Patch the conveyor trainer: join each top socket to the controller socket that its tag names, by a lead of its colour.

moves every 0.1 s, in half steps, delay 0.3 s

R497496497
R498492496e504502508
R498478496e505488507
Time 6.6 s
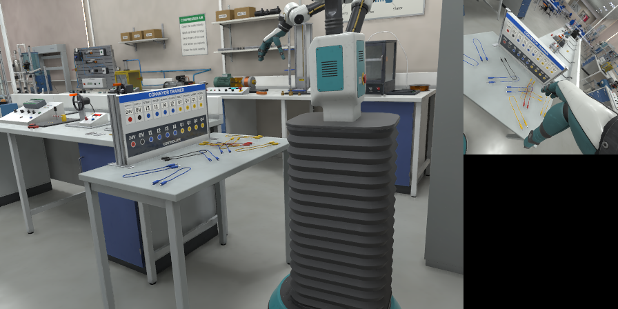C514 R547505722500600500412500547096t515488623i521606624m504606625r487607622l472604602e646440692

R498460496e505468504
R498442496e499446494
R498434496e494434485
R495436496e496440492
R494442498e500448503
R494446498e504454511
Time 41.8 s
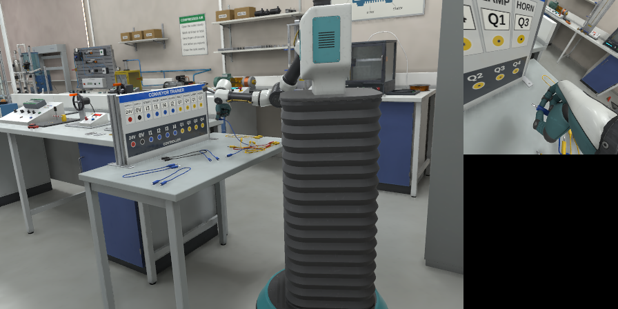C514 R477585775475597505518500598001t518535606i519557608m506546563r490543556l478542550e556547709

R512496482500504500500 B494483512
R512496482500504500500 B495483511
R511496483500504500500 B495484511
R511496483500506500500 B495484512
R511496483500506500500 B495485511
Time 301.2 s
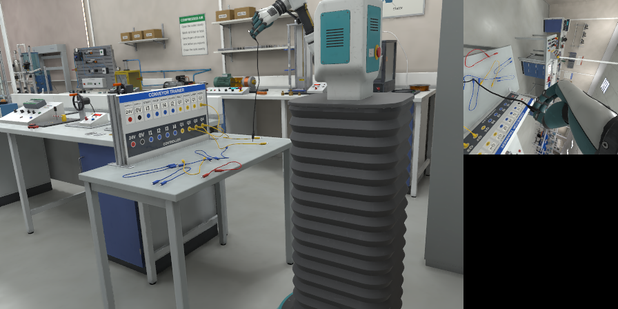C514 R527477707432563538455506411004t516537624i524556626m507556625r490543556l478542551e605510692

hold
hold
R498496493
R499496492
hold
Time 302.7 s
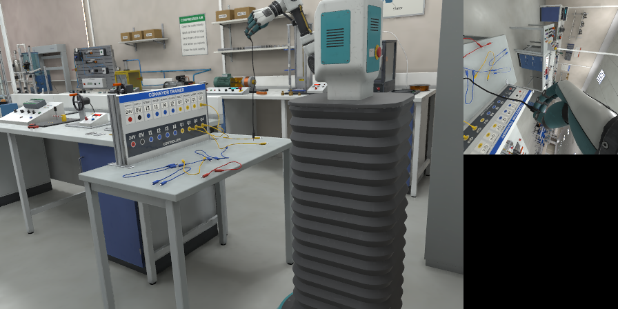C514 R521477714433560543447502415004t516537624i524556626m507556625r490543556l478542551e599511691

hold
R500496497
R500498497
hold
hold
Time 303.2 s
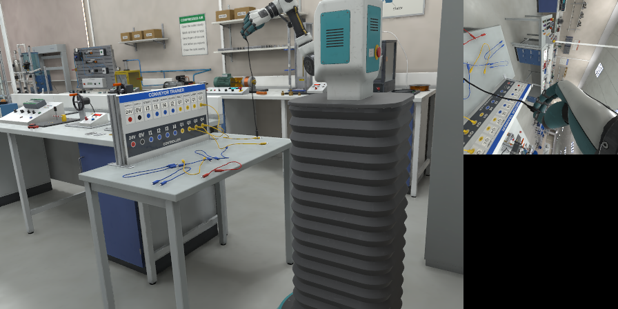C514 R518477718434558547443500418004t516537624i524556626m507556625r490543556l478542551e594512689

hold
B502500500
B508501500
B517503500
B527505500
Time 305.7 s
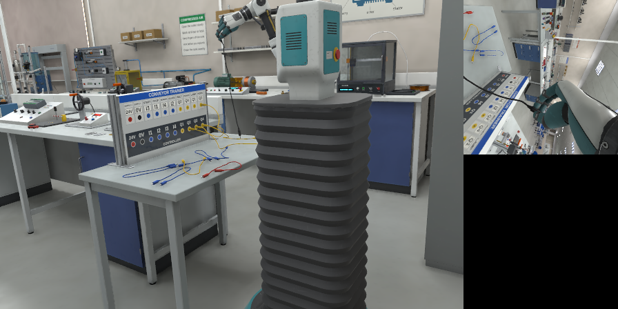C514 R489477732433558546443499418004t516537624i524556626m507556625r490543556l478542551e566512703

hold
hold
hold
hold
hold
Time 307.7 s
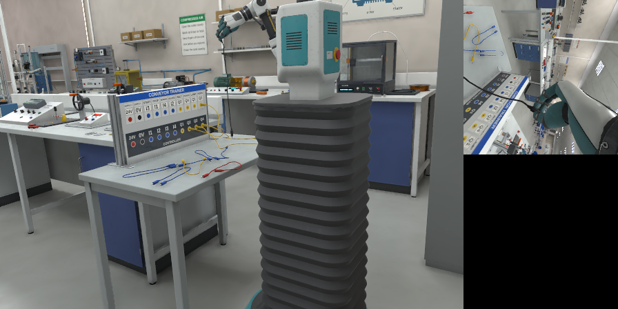C514 R489477732433558546443499418004t516537624i524556626m507556625r490543556l478542551e566512703

hold
hold
hold
hold
hold
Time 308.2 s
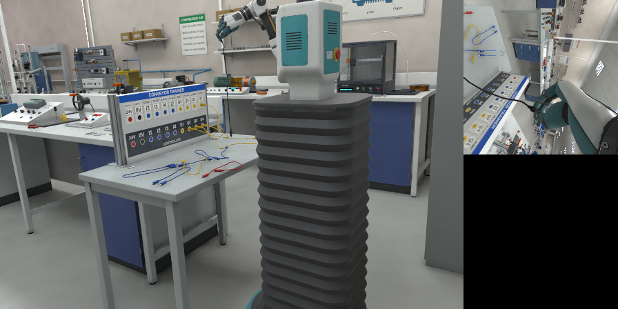C514 R489477732433558546443499418003t515538624i524556626m507557625r490543556l478542551e566512703

hold
hold
hold
hold
hold
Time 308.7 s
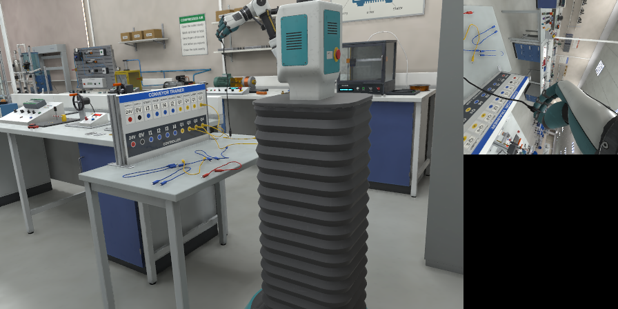C514 R489477732433558546443499418003t515538624i524556626m507557625r490543556l478542551e566512703

hold
hold
hold
R501498496
R503504493
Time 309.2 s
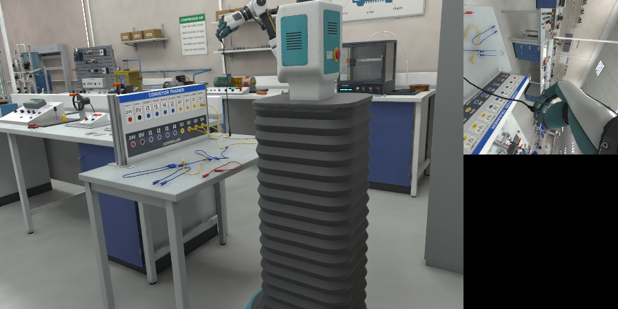C514 R489477732433558546443499418003t515538624i524556626m507557625r490543556l478542551e566512703

R506514489
R508524486502502501500
R509532482
R514540480
R515546479
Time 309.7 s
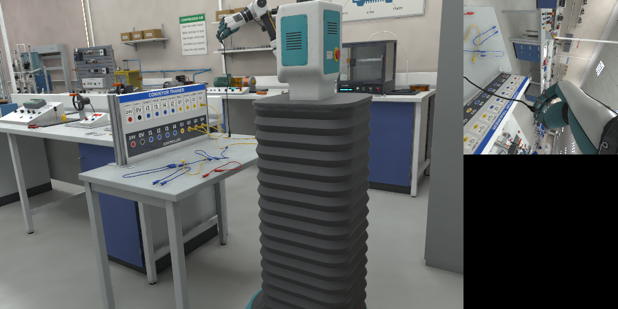C514 R489478731433558546443500418003t515538624i524556626m507557625r490543556l478542551e568513703

R516550480
R517552485t504522491i497488495
R521550496500498500500
R522548508
R525544517500498500500
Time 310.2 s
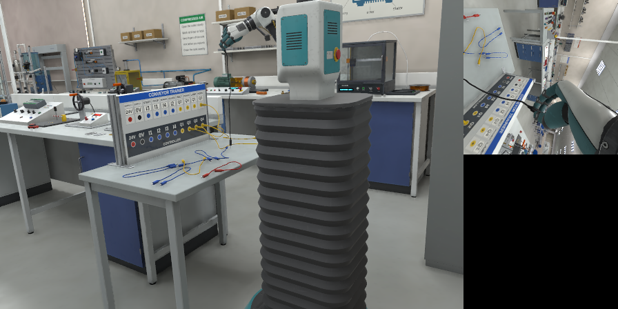C514 R493490727433558547442500419003t515538624i524556626m507557625r490543556l478542551e581519703

R524542524
R526538531
R526536534
R528532535500502500500
R528532535
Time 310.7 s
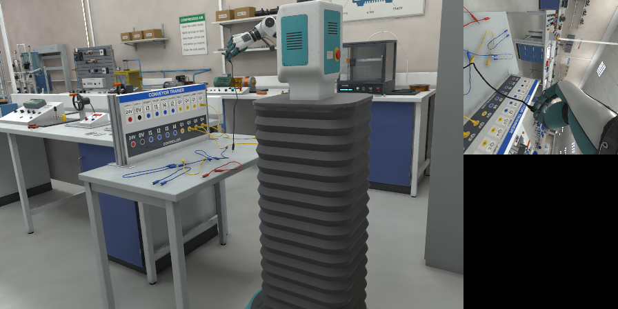C514 R498502731433558547443500418003t516538624i524556626m507557625r490543556l478542551e599518702

R528532535
R529532534500502500500
R530534532
R531536528500502497500
R533538526
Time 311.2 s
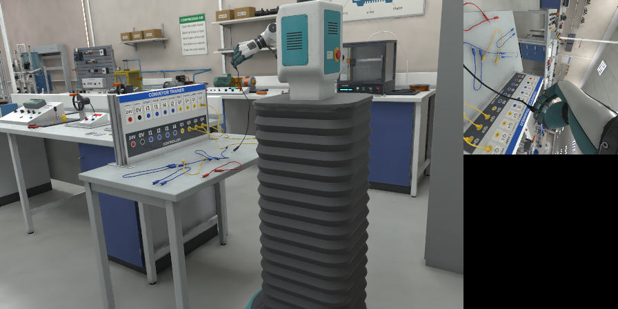C514 R505510740433558547442499418003t516538624i524556626m507557625r490543556l478542551e612512702

R532538521498500496500
R533540519497498495500
R533540516497498495500
R536540513497498495500
R537540512497498495500
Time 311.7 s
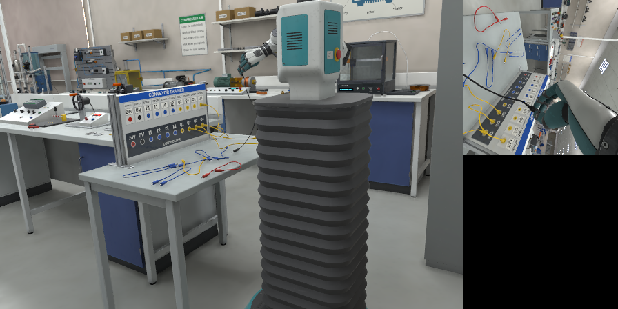C514 R513520747435559547441500419003t516538624i524556626m507557625r490543556l478542551e620503701

R538538510496498492500
R538540507496498492500
R537540502496498492500
R535544498495496493500
R530544491495496493500
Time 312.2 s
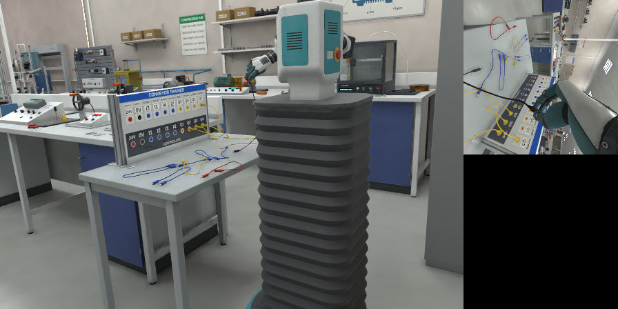C514 R522530751437564544443500418003t516538624i524556626m507557625r490543556l478542551e625497700

R523548485495496493500
R515548479495496491500
R504548473493496492500
R496546466495496493500
R492544465495498493500
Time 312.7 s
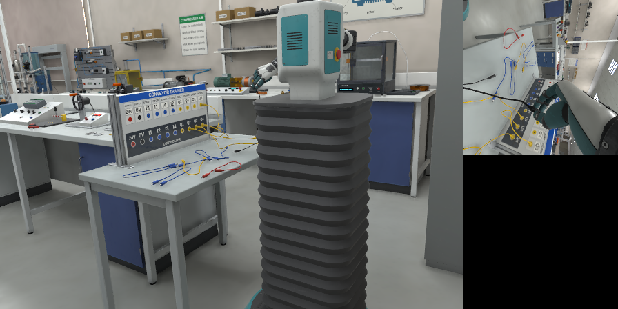C514 R529542750439569540445500416003t516538624i524556626m507557625r490543556l478542551e627492700

R489536466498498493500
R488530467
R489522473498498496500
R491516480
R494508488t502521491m499490495
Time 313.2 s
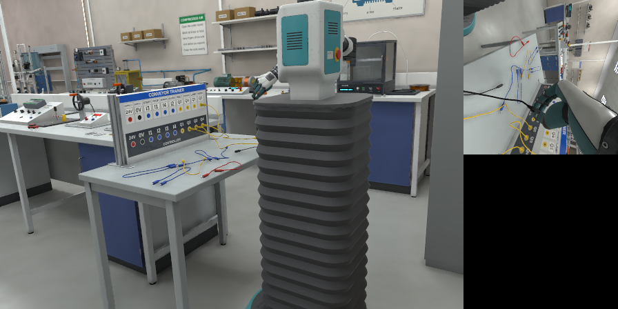C514 R528553743442573536447500415003t516538624i524556626m507557625r490543556l478542551e627499698

hold
hold
hold
hold
hold
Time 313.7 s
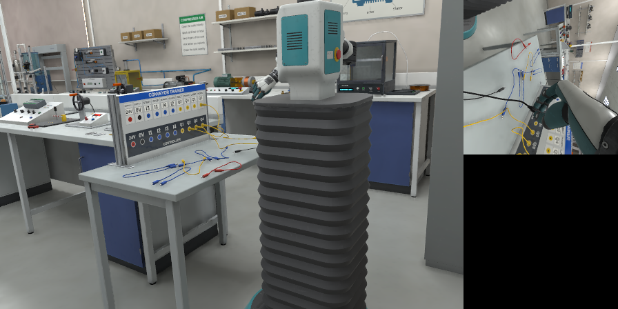C514 R527556739443574535448500415003t515538624i524556625m507556625r490543556l478542551e627504697

hold
R498496499
hold
hold
R498498499
hold
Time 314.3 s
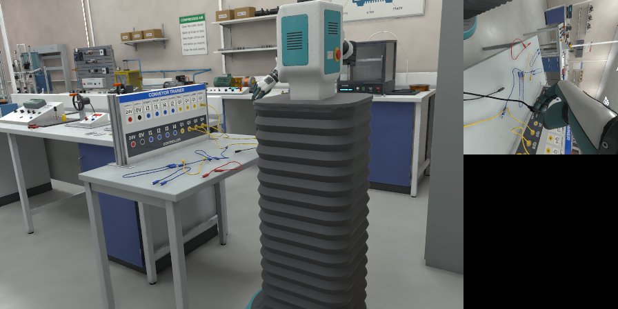C514 R527556739443574535448500415003t515538624i524556625m507556625r490543556l478542551e627504697

hold
R495506493498498499500
R490514487497496497500
R482526481495494496500
R476532478497494495500
R466540475496492492500
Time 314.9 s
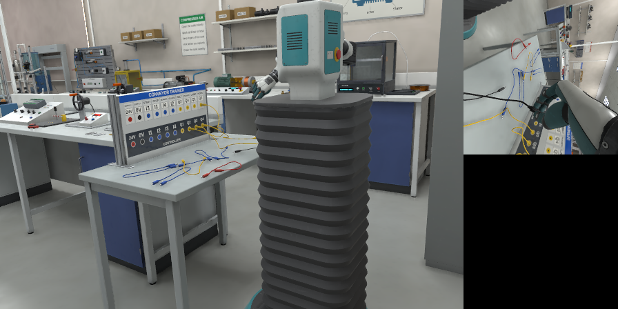C514 R527557740443575534448500414003t515538624i524556625m507556625r490543556l478542551e626505697

R460540473495492491500
R454540471494494488500
R453538470496494489500
R453538470497494487500
R453538470494494488500
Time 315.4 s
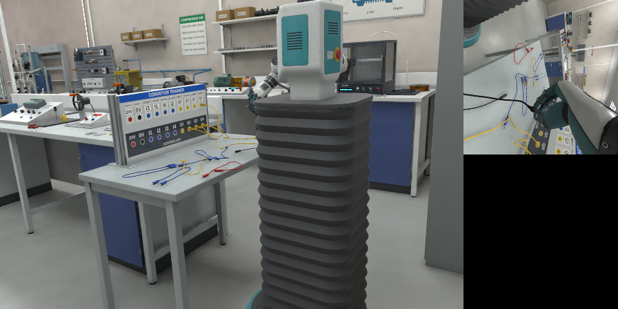C514 R521565734445578528453499412003t515538624i524556625m507556625r490543556l478542551e617524693

R453536470496494486500
R455538469496494486500
R460540467494494485500
R461544466494494485500
R465544467493492484500
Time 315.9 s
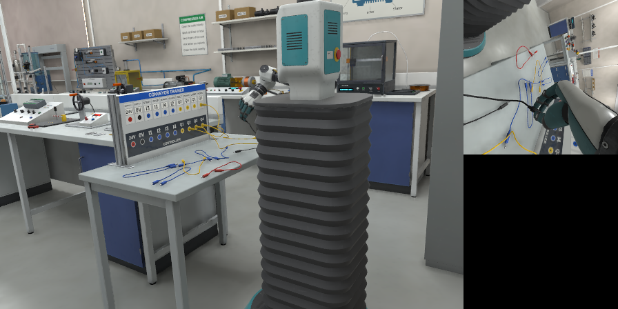C514 R510575728452585522458499409003t515538624i524556625m507556625r490543556l478542551e598541686

R471546466494490482500
R475548467494490482500
R479552465494490479500
R484552466492488478500
R489554466492488475500
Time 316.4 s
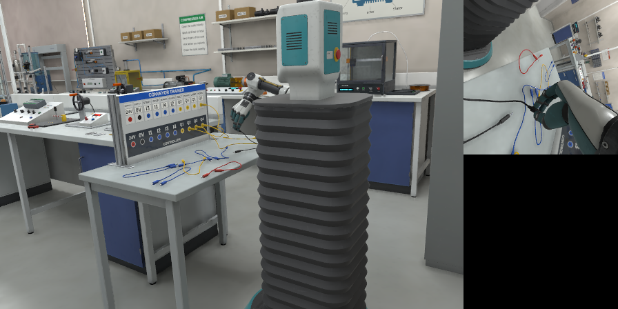C514 R502587720462591515463500407003t515538624i524556625m507556625r490543556l478542551e579548679

R493556471493488474500t504522491i498489495
R494558475493488474500
R494554482494488475500
R496550486496488476500
R498540490498490480500
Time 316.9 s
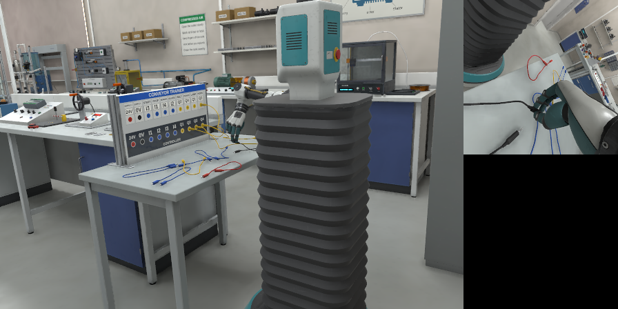C514 R499601712478597506472500404003t515538624i524556625m507556625r490543556l478542551e563549674

R502528491498492486500
R505514494
R505502494500498497500
R503496497
hold
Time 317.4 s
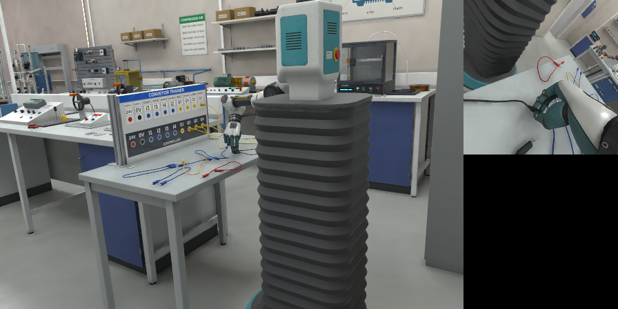C514 R499612710495600501481500402003t516538624i525556625m507556625r490543556l478542551e547540674

hold
hold
hold
R500498497
R501502496
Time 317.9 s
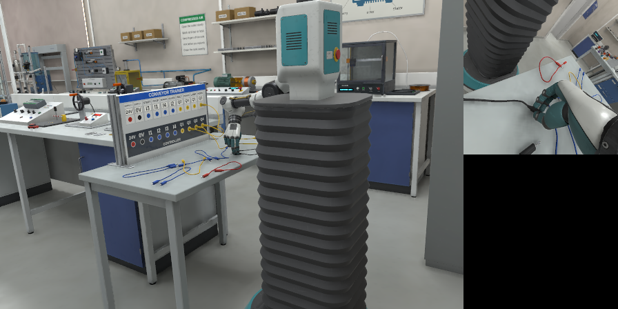C514 R499613709497600501482500402003t516538624i525556625m507556625r490543556l478542551e546540674

R501506496
R503506497
R501506498
hold
R500496497
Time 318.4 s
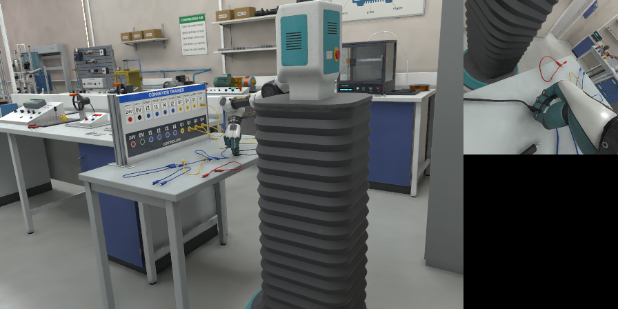C514 R499614709497600501482500402003t516538624i525556625m507556625r490543556l478542551e546539674

hold
hold
hold
R503496497
hold
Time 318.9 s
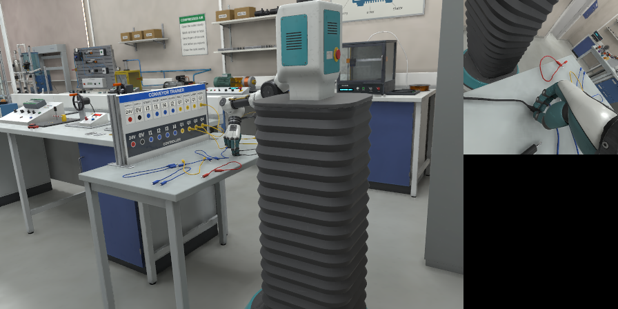C514 R499615709497600501482500402003t516538624i525556625m507556625r490543556l478542551e545538675

Rt502516494i497492497m499492496
Rt501506498i499497499m500497499
Rt500499500i500501500m500501500
Rt500497500i501503500m500503500
Rt500496500i501505500m500505500
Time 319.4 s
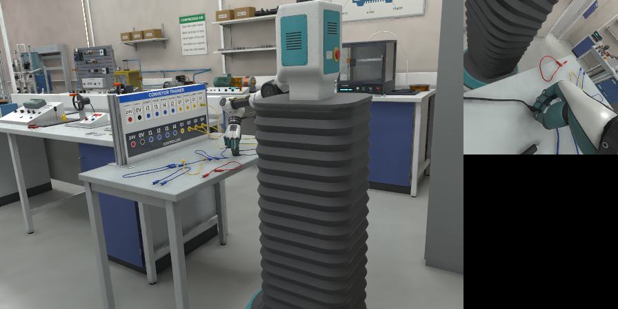C514 R499614709497600501482500402004t516537624i524556625m506556625r490543556l478542551e545539675

Rt500490500i500511500m500511500r500498503l500498503
Ri499508500m500508500l500499503
Rt500495500r500498507l501498506
Rr500500504l501500504
Rr500499503l500500503
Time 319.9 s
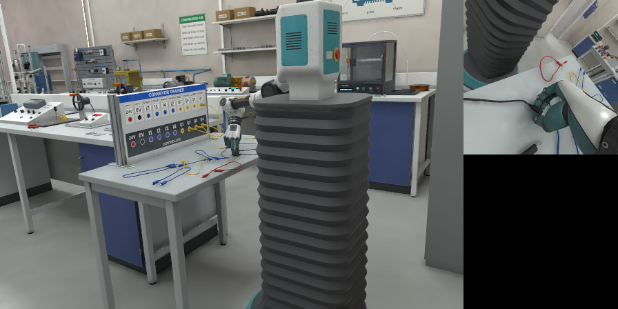C514 R499615709497600501482500402020t516530625i525564625m507565625r490542557l478541552e545539675

Rr500500502l500500502
Rm500499500r500500502
Rr500500502
Rr500500502l500500501
hold
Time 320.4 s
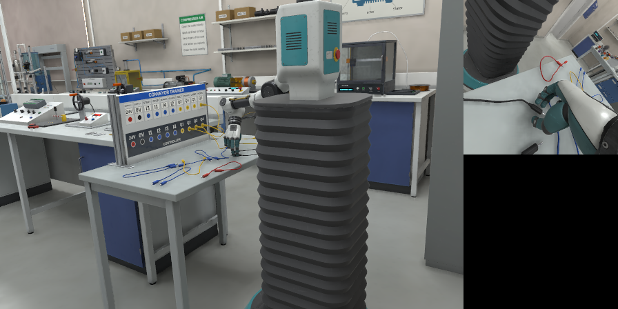C514 R499615709497600501482500402025t516527624i524567625m506567625r490541563l478540558e545539675

R500494497
R500490497l501499501
R500482497
R503476497
R503464497
R503454497
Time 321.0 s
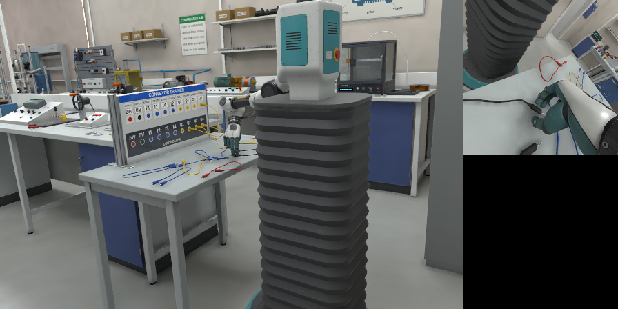C514 R499614709497600501482500402025t516527624i524567625m506566625r490541566l479539559e545539674

R500446497
R500442497
R500444497
R503450497
R501466498
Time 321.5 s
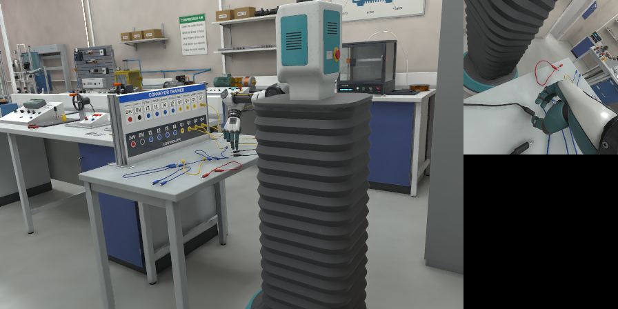C514 R499605709496600501482500402025t516527624i524567625m506566625r490541566l479539560e549542673

hold
R500494497
hold
hold
Rt499499500i499502501
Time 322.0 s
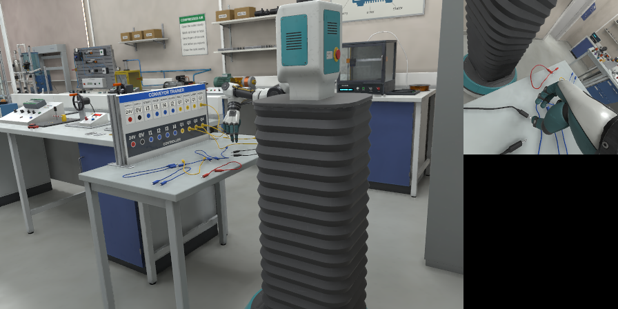C514 R499597709497600501482500402025t516527624i524567625m506566625r490541566l479539560e551544673

Rt499491502i498511503m499492494
Rt499477502i496525502m499479476
Rt500467499i496532498m499478460
Rt501470497i495527496m501487460
Ri495515496m501497477
Rt500492498m501499491
Rm500500495
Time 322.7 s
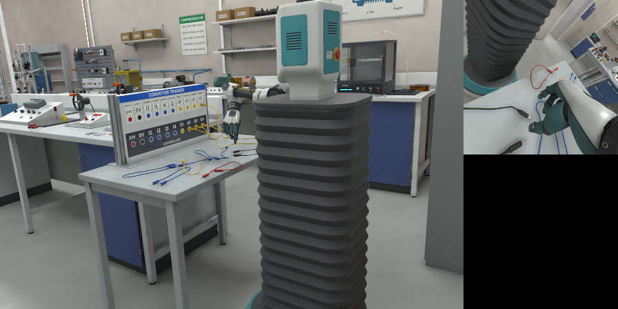C514 R499597709497600501482500402047t514506627i521591628m505546602r490541566l479539560e551544673

hold
Rm500501497
Rt500508501i499486501
R498498499499508504500t500511501i499483498
R497492500498516509500t500513501i500485496
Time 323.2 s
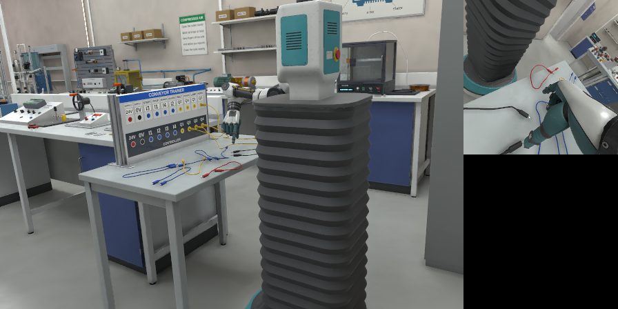C514 R499597709497600501482500402071t515488623i516605624m506543575r490541566l479539560e551544673

R498478499495524509500t500511497i501486483
R494468495495522509500t500511491i501488485
R481484492502514504500t501513483i501490489
R469504491508504499500t501510485i501490497
R473510491t501511491i502488500
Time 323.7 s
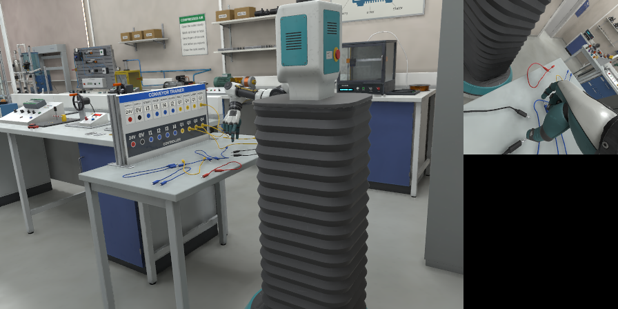C514 R498596709493600500473498404047t515502624i515584619m506544574r490541566l479539560e555545674

Rt501511497i502490500
Rt501510499i501495500
Rt501509499i500498500
Rt501506500
Rt499499499i500495498
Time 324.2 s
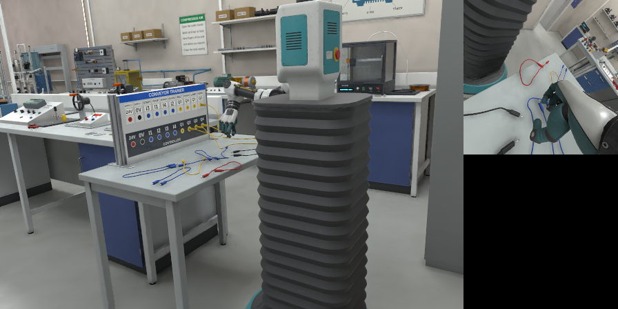C514 R494595708492600503468500405019t517520607i518566608m506544574r490541566l479539560e554546672

Rt499496500i500499500
Rt500501498i501496498 B502501503
Rt501514495i502489494m500500497r500500498l500500498 B508503516
Rt501504500i500502500m499500500r500499500l500501500 B517506534
Rt500499502m500500501l500500501 B524508549
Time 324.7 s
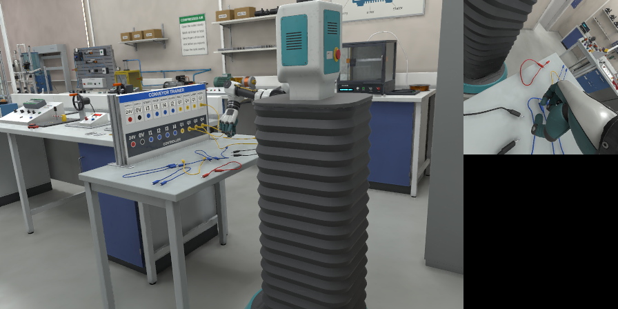C514 R494595709492600503468500405011t517527606i518562607m506544574r490541566l479539560e554546672

Rt500495503l500500501 B526509553
Rr500500501 B523508546
R501496498 B515505529
hold
hold
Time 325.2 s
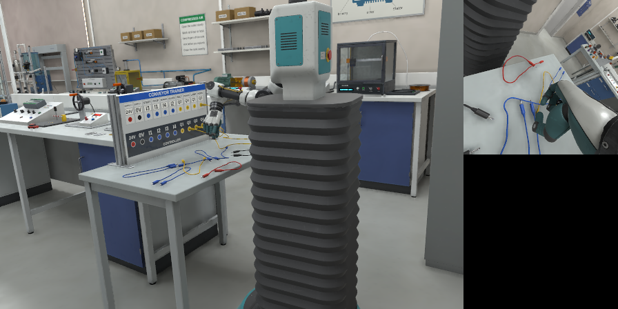C514 R471595701491600502480500402008t518531606i518563607m506544574r490540566l479539560e534546673

hold
hold
hold
hold
hold
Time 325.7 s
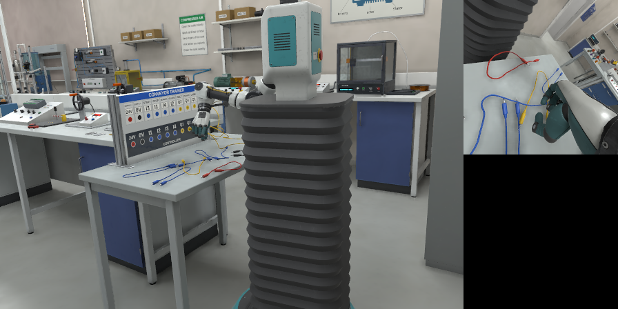C514 R463595698491600501485500401008t518530607i518564607m506544574r490540566l479539560e528546673

hold
hold
R507496498501508498500
R510498498501516496500
R514500498502526491500
